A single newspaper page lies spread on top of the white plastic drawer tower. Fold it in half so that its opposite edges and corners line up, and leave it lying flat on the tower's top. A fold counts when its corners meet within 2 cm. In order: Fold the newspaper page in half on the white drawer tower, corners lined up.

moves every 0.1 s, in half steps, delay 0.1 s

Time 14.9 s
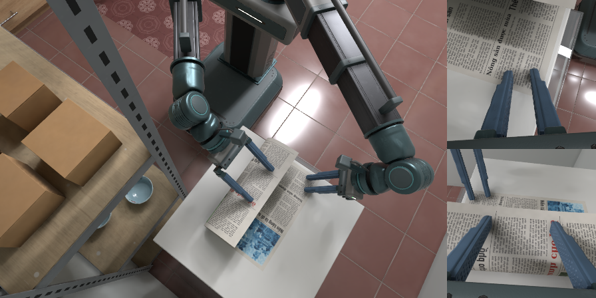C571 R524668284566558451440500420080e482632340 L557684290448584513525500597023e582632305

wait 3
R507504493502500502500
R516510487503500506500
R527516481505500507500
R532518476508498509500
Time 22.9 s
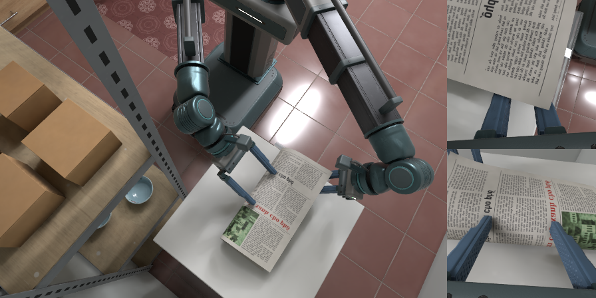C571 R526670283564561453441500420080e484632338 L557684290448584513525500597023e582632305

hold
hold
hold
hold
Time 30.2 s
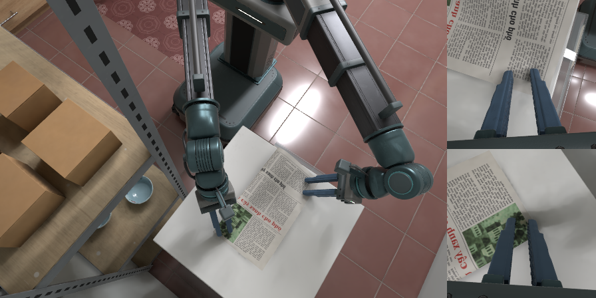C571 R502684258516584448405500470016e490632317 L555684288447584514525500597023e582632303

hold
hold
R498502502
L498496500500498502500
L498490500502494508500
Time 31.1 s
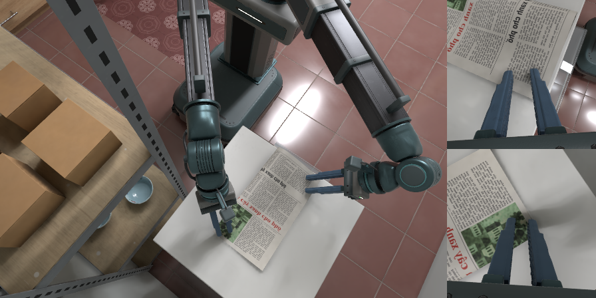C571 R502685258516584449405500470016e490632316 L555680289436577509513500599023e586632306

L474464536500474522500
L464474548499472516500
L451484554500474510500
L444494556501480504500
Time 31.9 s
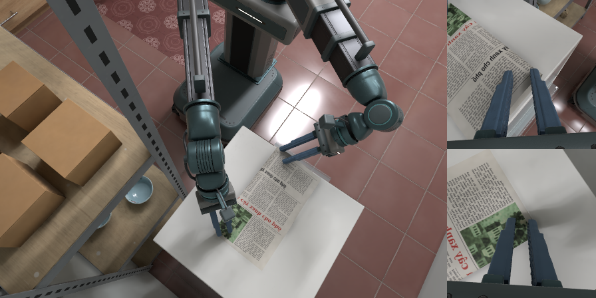C571 R502685258516584449405500470016e490632316 L539677307432573490485500599023e576632337

L484534513503500473500
L489524508502500481500
L496514503502500487500
L498506500
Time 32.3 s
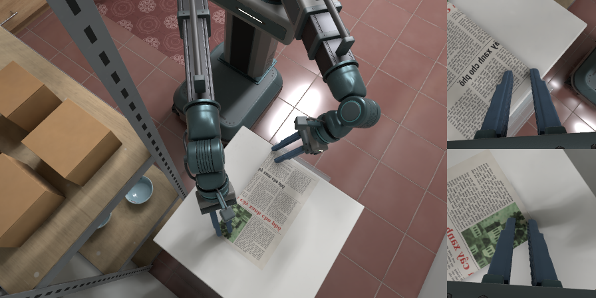C571 R502684258516584449405500470016e490632316 L537684310447584492485500599023e564632339

hold
hold
R500494502495498497540
R501484506487494494540
R509472515480488494540
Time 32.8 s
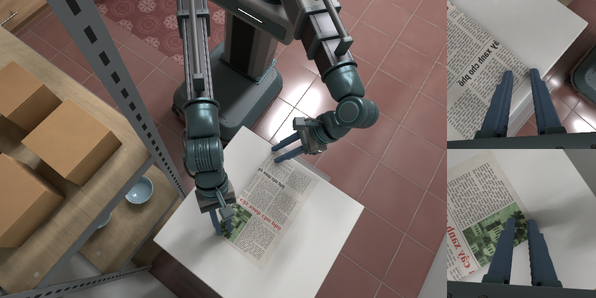C571 R502683259518582446405500468016e489632318 L537684310447584492485500599023e565632339

R518466529478484492540
R529470547480482492540
R538478560487480494537
R541488563493476497500
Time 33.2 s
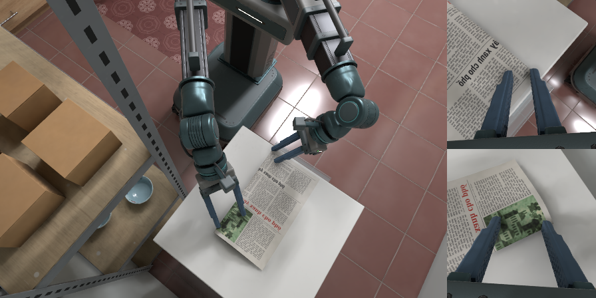C571 R509677269530573438410500456056e488632333 L537684310447584492485500599023e565632339

R538496560498472498500
R534502550502470500500
R528508539507468503500
R520516531509468506500
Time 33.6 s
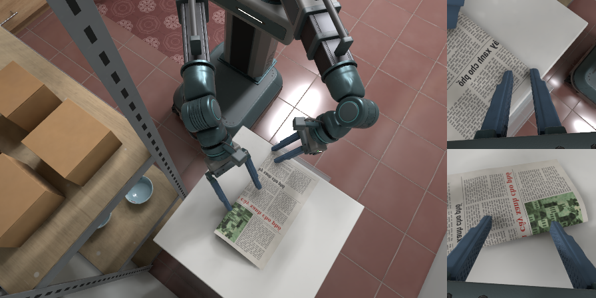C571 R516677279541573446420500439080e488632338 L537684310447584492485500599023e565632339

R515520524510472508500
R509522517512480512500
R504524509515486513500
R501522504513492514500
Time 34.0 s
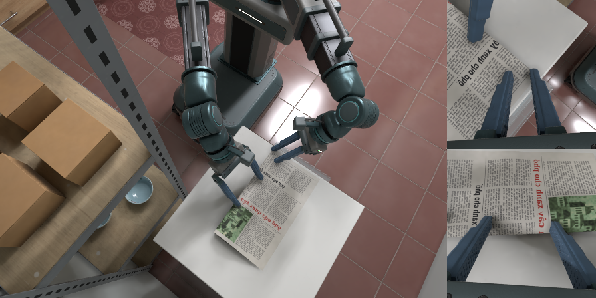C571 R519682284544580460433500426080e488632335 L537684310447584492485500599023e565632339

R500516502508498511500
R500508502505500505500
hold
hold
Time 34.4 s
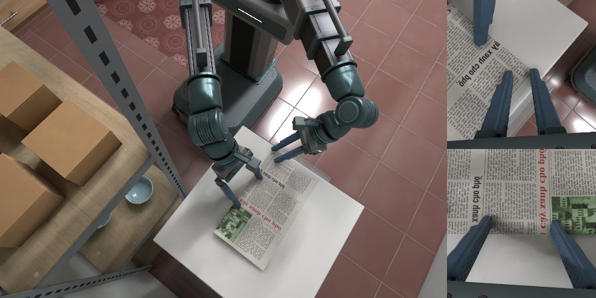C571 R519685284540585465435500424080e491632331 L537684310447584492485500599023e564632339

R500494502497502496500 L500494500499500506540
R503484504492504489500 L500484500498500513540
R506468509484506483500 L502470502496498521540
R505456515482508479500 L505458505495496527540
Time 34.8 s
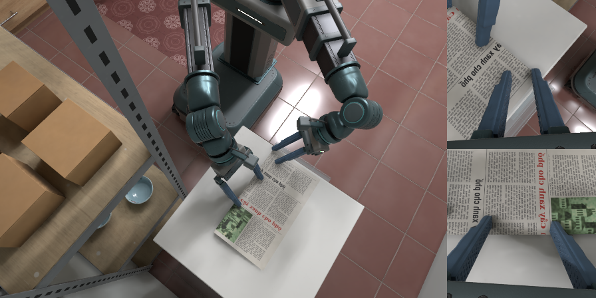C571 R519682284545579459433500426080e489632336 L537682309440579490484500599041e568632340

R502452522479510477500 L513452514494494530539
R501450526480512479500 L519450523494494530500
R499450537478512480500 L529450535493492528500
R496450542480512481500 L539452541495490525500
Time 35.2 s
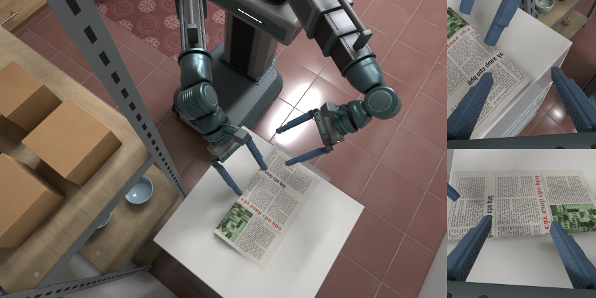C571 R520672290552564444427500432080e485632351 L541672314425564484479501598080e579632347

R495458538483512485500 L534458540496490521500
R495470527488508490500 L526468532497492515500
R497482515493504495500 L514482518498496509500
hold
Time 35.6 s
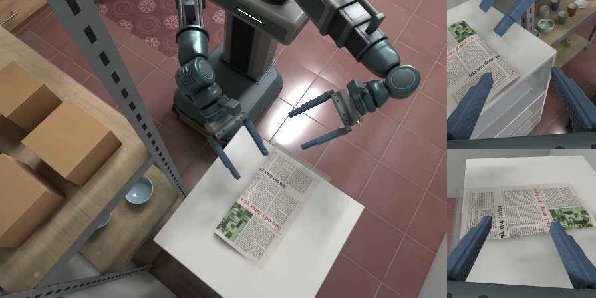C571 R519666296553554435423500437080e484632362 L547665320419554477473500596080e586632356

hold
hold
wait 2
R501496504
R501496506
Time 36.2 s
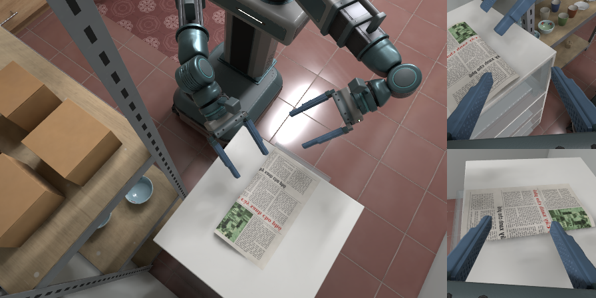C571 R519666296553554435423500437080e484632362 L547666320419554477473500596080e586632356

hold
hold
hold
hold
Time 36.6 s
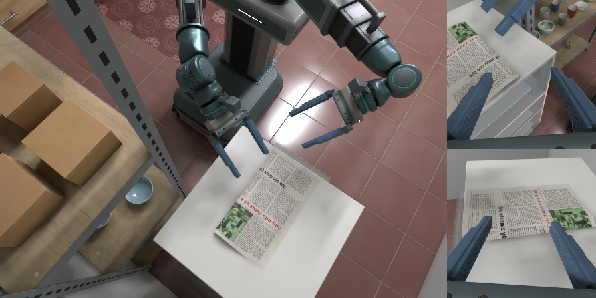C571 R519666296553554435423500437080e484632363 L547666320419554477473500596080e586632356

hold
hold
hold
hold
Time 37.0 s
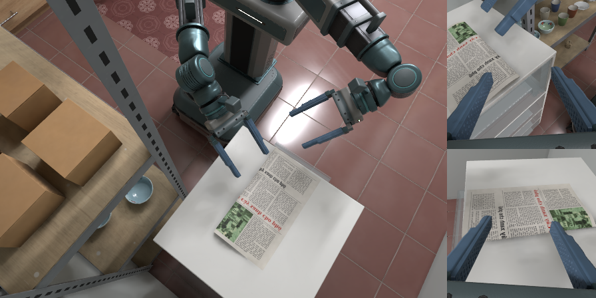C571 R519666296553554435423500437080e484632363 L547666320419554477473500596080e586632356

hold
hold
hold
hold
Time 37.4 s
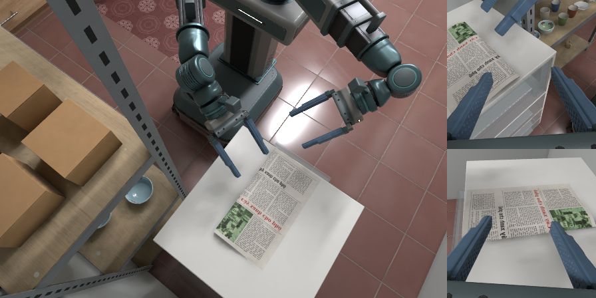C571 R519666296553554435423500437080e484632363 L547666320419554477473500596080e586632356

done
